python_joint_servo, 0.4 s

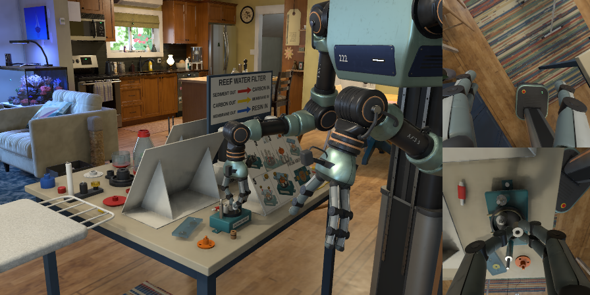R joints -15 16 103 16 -87 -120, 325 -311 886, 0 0 -100, -55 83 0, 6, tips 0 -13 145, 12 11 146, -12 10 147. L joints -17 -1 136 -1 -100 89, 368 243 1062, 34 0 -94, 0 -100 0, 126, tips 0 75 145, 12 -74 147, -12 -74 147. Torso joints 916. Base. Camera 749 845 1386, -30 -92 -25, -95 31 1
right.servo_j([-0.268, 0.284, 1.791, 0.276, -1.518, -2.098])
right.gripper.move(0.006)
right.move_thumb(0.000, -0.013, 0.145)
right.move_index(0.012, 0.011, 0.146)
right.move_middle(-0.012, 0.010, 0.147)
left.servo_j([-0.294, -0.012, 2.381, -0.013, -1.741, 1.562])
left.gripper.move(0.126)
left.move_thumb(0.000, 0.075, 0.145)
left.move_index(0.012, -0.074, 0.147)
left.move_middle(-0.012, -0.074, 0.147)
torso.move(0.916)
base.move(0.000, 0.000, 0.000)

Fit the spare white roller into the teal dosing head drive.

right.servo_j([-0.262, 0.266, 1.740, 0.260, -1.476, -2.115])
right.gripper.move(0.000)
right.move_thumb(0.000, -0.004, 0.141)
right.move_index(0.012, 0.005, 0.144)
right.move_middle(-0.012, 0.003, 0.144)
left.servo_j([-0.295, -0.010, 2.381, -0.011, -1.740, 1.563])
